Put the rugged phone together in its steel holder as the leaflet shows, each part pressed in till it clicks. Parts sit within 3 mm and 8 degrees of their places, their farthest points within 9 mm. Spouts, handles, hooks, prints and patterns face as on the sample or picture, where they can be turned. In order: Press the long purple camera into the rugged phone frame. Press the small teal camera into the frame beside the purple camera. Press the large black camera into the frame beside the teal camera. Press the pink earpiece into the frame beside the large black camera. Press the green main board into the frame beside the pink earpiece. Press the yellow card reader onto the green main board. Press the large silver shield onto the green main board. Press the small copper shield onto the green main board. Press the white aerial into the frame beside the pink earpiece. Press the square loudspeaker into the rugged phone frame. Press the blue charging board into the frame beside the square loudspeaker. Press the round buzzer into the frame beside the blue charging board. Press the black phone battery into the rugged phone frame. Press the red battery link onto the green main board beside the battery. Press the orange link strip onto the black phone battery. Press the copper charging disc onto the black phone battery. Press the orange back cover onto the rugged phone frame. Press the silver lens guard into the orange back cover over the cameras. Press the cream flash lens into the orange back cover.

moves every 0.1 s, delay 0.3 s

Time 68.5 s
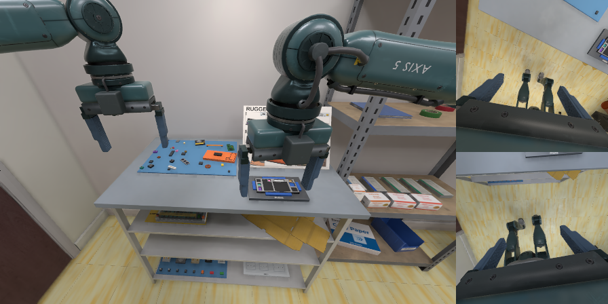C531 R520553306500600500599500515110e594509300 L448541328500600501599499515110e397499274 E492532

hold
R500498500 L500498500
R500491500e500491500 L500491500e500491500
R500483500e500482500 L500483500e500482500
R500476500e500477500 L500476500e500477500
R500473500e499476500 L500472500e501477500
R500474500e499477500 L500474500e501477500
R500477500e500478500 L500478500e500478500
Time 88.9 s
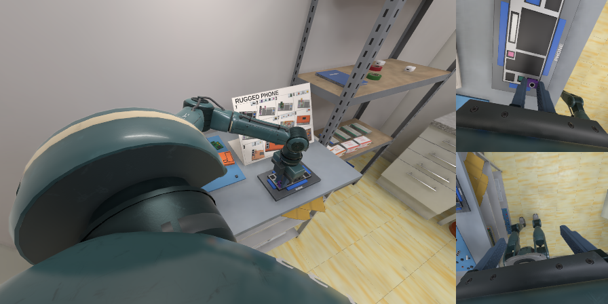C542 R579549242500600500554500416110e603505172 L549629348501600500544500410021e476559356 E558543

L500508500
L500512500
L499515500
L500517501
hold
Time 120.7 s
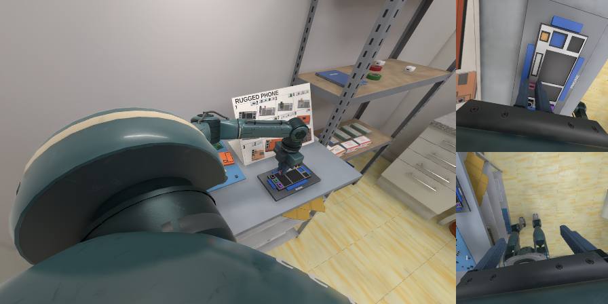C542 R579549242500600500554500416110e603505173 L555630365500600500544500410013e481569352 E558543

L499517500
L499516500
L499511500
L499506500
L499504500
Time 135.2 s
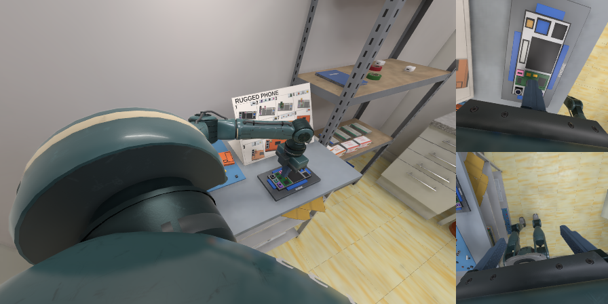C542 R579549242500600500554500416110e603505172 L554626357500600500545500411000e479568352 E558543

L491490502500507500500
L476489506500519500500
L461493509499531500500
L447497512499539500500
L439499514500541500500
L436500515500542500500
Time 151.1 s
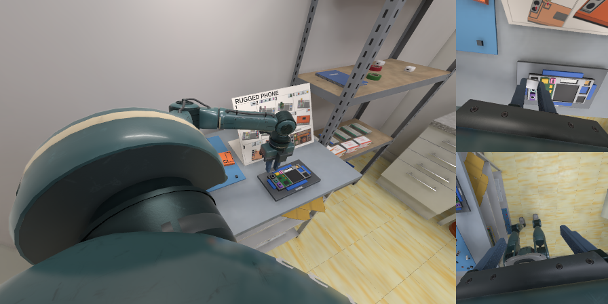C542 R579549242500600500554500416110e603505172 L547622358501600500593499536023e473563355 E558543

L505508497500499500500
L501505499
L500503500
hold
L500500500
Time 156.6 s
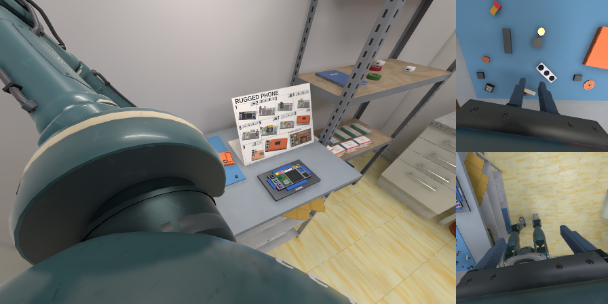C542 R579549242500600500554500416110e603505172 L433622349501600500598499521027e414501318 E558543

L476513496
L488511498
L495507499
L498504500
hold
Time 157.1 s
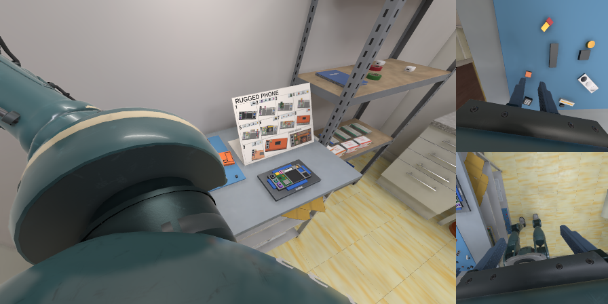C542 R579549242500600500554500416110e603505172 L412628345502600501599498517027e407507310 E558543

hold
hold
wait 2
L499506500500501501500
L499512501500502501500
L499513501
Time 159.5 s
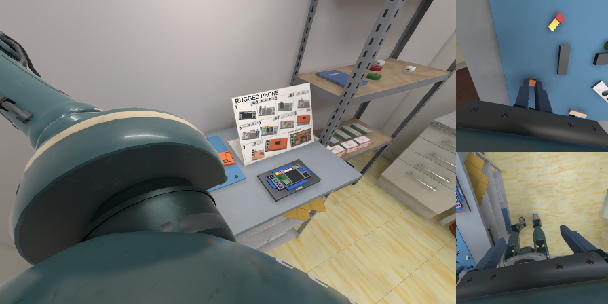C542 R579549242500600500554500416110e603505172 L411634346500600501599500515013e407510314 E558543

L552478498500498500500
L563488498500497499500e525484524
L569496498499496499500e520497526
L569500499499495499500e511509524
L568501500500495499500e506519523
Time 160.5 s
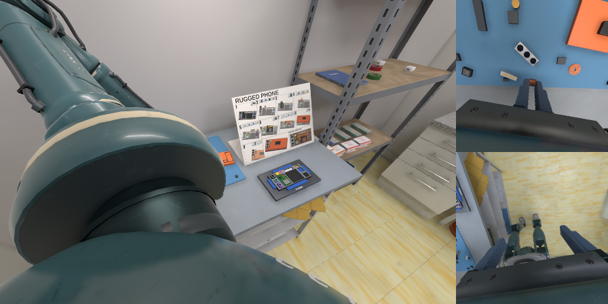C542 R579549242500600500554500416110e603505172 L463621345500600500597499524013e421509332 E558543

L568501506500495499500
L568501507500495500500
L568501508500496500500
L568501508500496500500
L567500509501496500500
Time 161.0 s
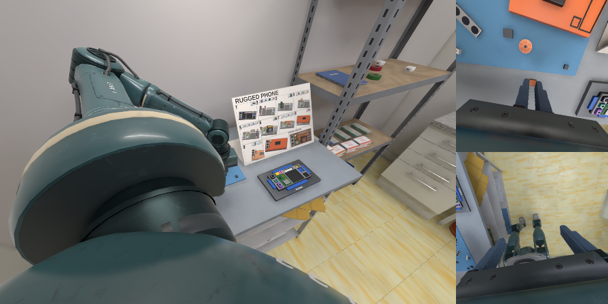C542 R579549242500600500554500416110e603505172 L499621348501600500594499533013e433536348 E558543

L566501510501496499500e558538508
L564501510501496499500
L557503510500496500500
L547507508
L532510506501499499500
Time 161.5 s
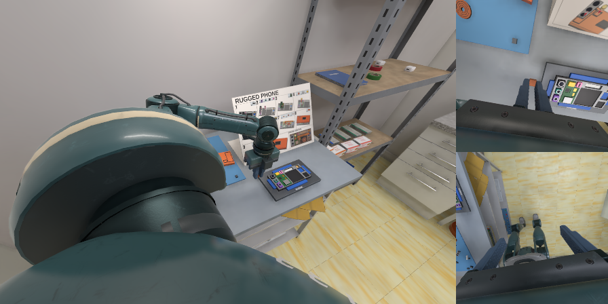C542 R579549242500600500554500416110e603505172 L533622353501600500591499541013e461560355 E558543

L517511504
L507509502
L502506501500500500500
L501503500
hold
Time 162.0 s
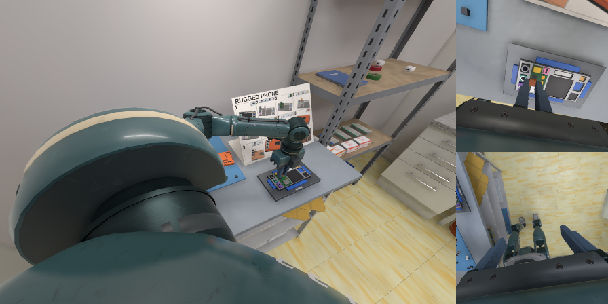C542 R579549242500600500554500416110e603505172 L552625356501600500590499544013e476566353 E558543

hold
hold
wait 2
L500504500
L500507501499500500500
L500508500
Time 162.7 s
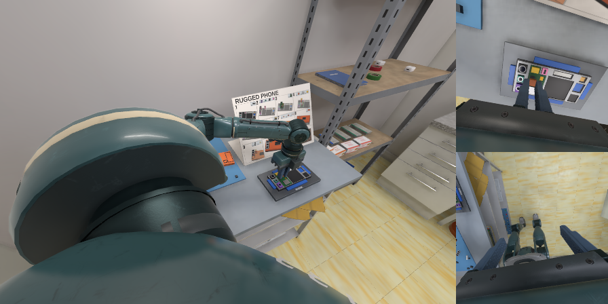C542 R579549242500600500554500416110e603505172 L552626356501600500590499544013e477567353 E558543

L500506500
L500505500
L500505500
L500507500
L500509500
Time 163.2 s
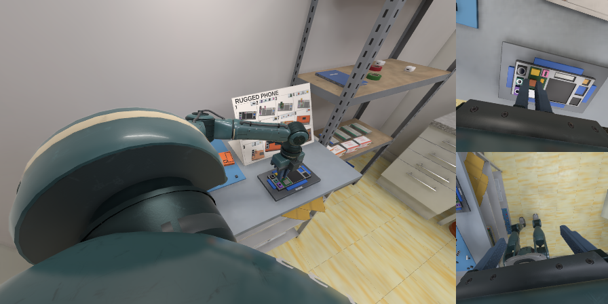C542 R579549242500600500554500416110e603505172 L552629357501600499590499544013e477568352 E558543

L500513500
L499517500
hold
L500515500499501500500
L500510500
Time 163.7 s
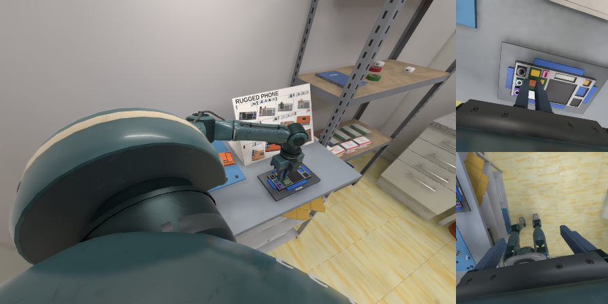C542 R579549242500600500554500416110e604505173 L553630357502600500590499544013e478568353 E558543

L500506500
L500503500
L500501500
hold
hold
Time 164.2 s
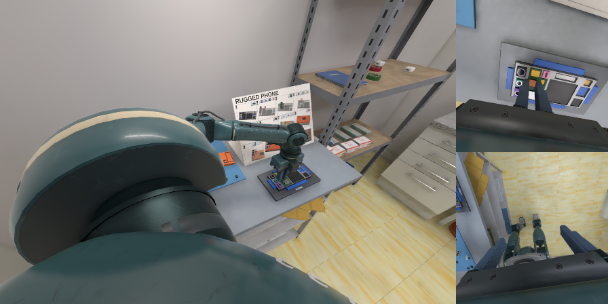C542 R579549242500600500554500416110e603505173 L552630357501600499590499543013e477568352 E558543

L501500500500500500510
L501499500500500500504
hold
L499498499
L500495500
L500493500
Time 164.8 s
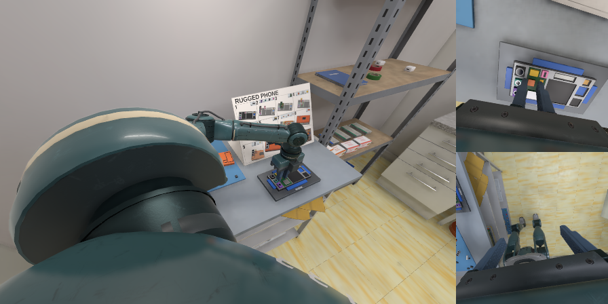C542 R579549242500600500554500416110e603505172 L552630357501600499590499543017e477568352 E558543

L500492500
L500492500
L500495501
hold
hold
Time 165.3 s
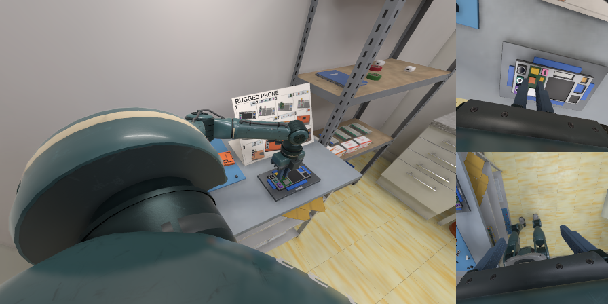C542 R579549242500600500554500416110e603505172 L552627357502600499590499543017e477567353 E558543

L500500500
L500499500500500500539
L497494499
L492490499
L477490498500502500500e478487506
L461493497500504500500
L447496498500506500500
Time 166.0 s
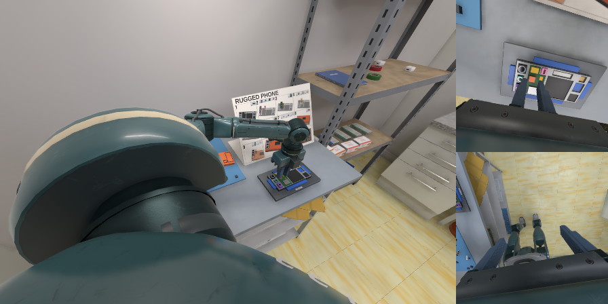C542 R579549242500600500554500416110e603505172 L551625357502600499590499543030e475566353 E558543

L438499500500507500500
L434500503500507501500
L434500505499507501500
L434499506499507500500
L433499505500507500500
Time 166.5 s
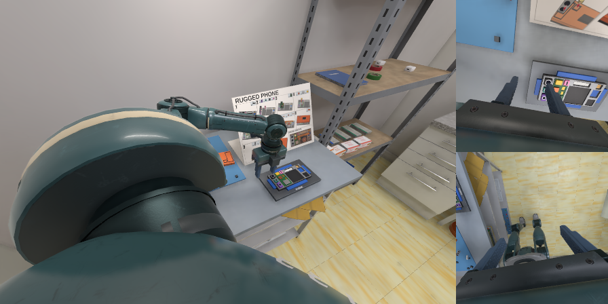C542 R579549242500600500554500416110e603505172 L527622356502600500594498535056e449553354 E558543

L433499503500506501500
L433500501500506501500
L434500497500507500500e475451473
L434499493500507500500
L436499486500507500500
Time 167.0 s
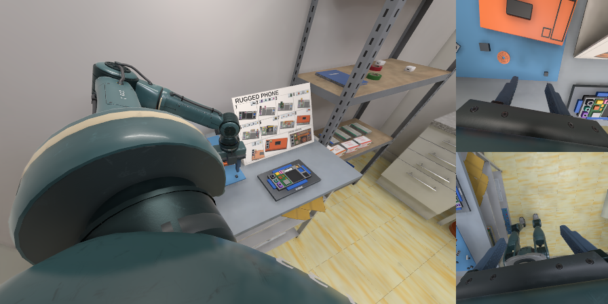C542 R579549242500600500554500416110e603505172 L493622358501600500597499523056e428526344 E558543

L438500478500507501500
L443503472500507501500
L450506469500506500500e495478480
L461510470500505500500e495489487
L472512475500504500500
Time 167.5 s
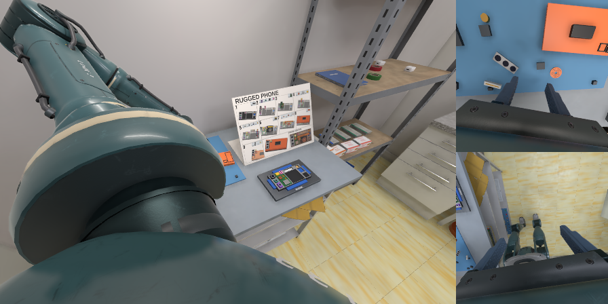C542 R579549242500600500554500416110e603505172 L459622350501600500599499510056e420505330 E558543

L484511484
L492509492
L497507496
L499504498
hold
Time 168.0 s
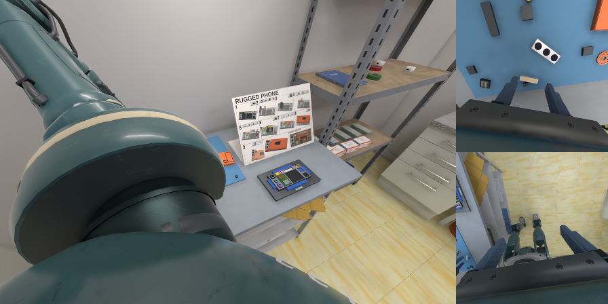C542 R579549242500600500554500416110e603505172 L444628338501600501600499503056e418503326 E558543

hold
hold
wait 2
L500506500
L500512500
L499513500
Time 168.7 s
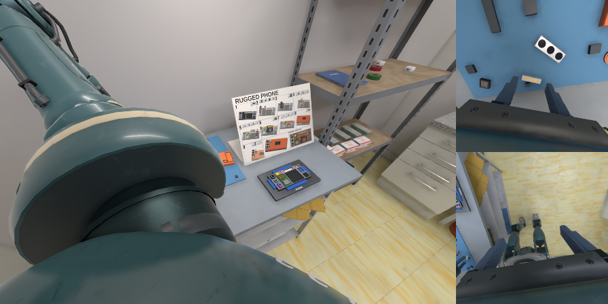C542 R579549242500600500554500416110e603505172 L443629337501600501600499503056e418504326 E558543

L499511500
L500507500
L500504500
hold
L500501500
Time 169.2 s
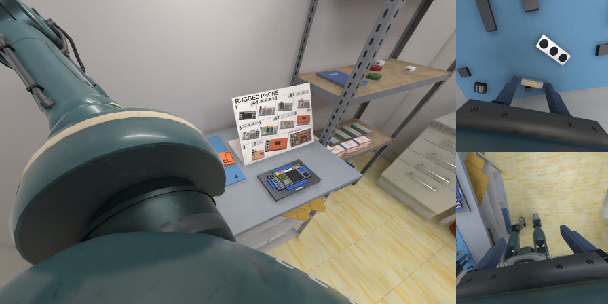C542 R579549242500600500554500416110e603505172 L443635337501600500600499503056e417510329 E558543

hold
hold
L500500500500500500460
L500500500500500500460
L500500500500500500460
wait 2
L500500500500500500460
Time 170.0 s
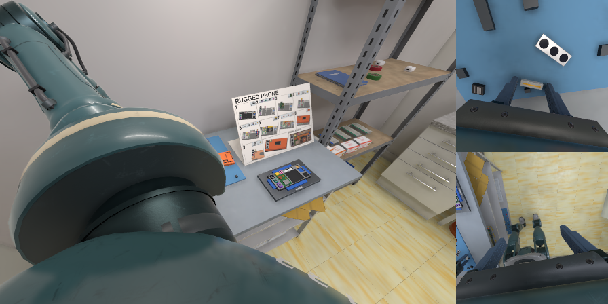C542 R579549242500600500554500416110e603505172 L443635337501600501600499504056e417510329 E558543

L500500500500500500490
L500500500500500500490
L500499500500500500490
L500493500
L501485500
L512476502
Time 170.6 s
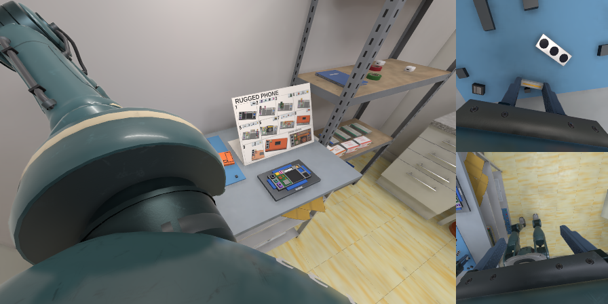C542 R579549242500600500554500416110e603505172 L443635337501600501600499504043e417510329 E558543

L525471503500499500500
L543474505500497500500
L557483507500495500500
L565492509500494500500
L566498511500493500500
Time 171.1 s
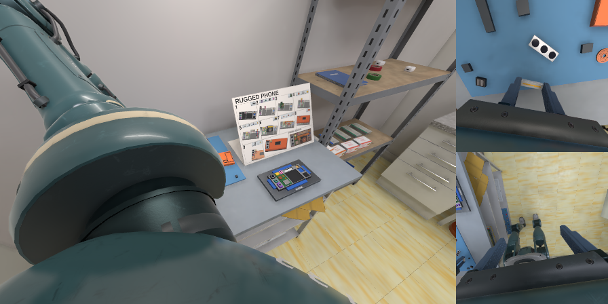C542 R579549242500600500554500416110e603505172 L450625338500600501600500505043e419503326 E558543

L567501512500493499500
L566501513500493499500
L566501514500493500500
L565501515500493500500
L566501517501493500500
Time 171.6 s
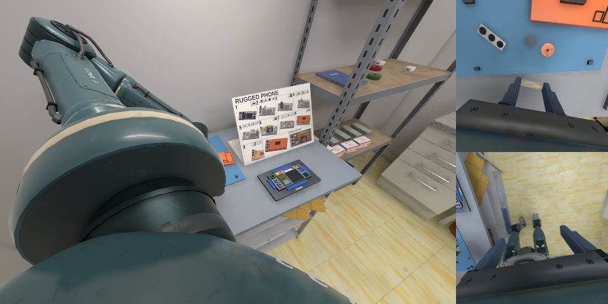C542 R579549242500600500554500416110e603505172 L483621343501600500599499516043e425523341 E558543

L564501518501494500500
L564500518500494499500e551542515
L564500519500493499500e555535511
L565500521501493500500e558530507
L563501522501494500500e560524503
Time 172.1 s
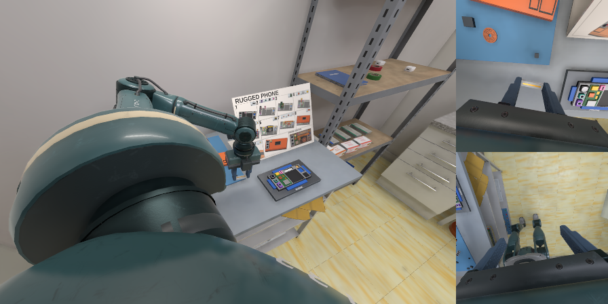C542 R579549242500600500554500416110e603505172 L517621352500600500596500528043e447550353 E558543

L561502522501494499500
L557504522501494499500
L547507519501495500500
L536510516501497500500
L521512510
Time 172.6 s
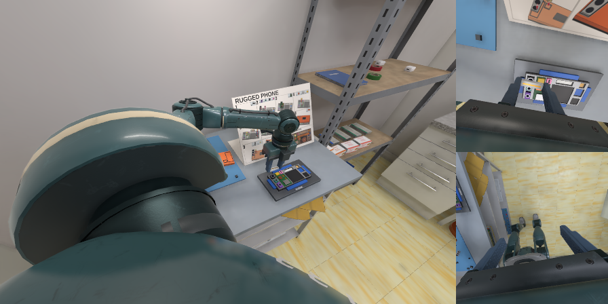C542 R579549242500600500554500416110e603505172 L550621363501600499592500540043e478562355 E558543

L509511506
L502508503
L501505501
hold
hold
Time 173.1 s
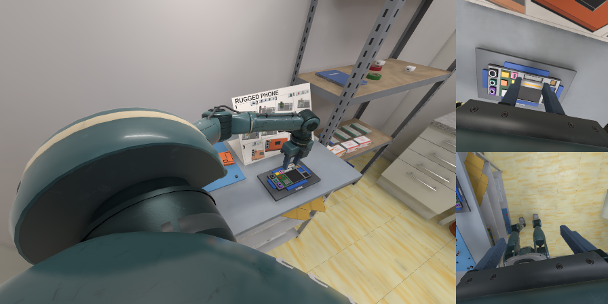C542 R579549242500600500554500416110e603505172 L563626369500600500590500544043e490565352 E558543

hold
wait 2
L500505500
L500508500499499499500
L500509500
L500506501
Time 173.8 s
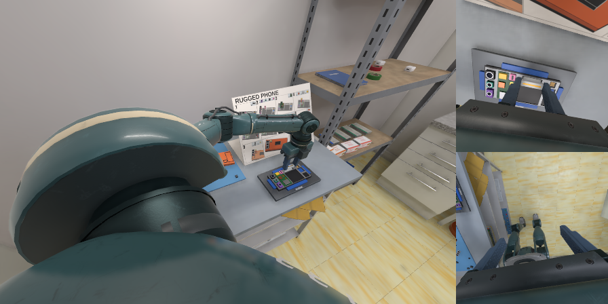C542 R579549242500600500554500416110e603505172 L563627369501600500590499543043e490565351 E558543

L500505500
L500505500
L500507500
L499510500
L499514500
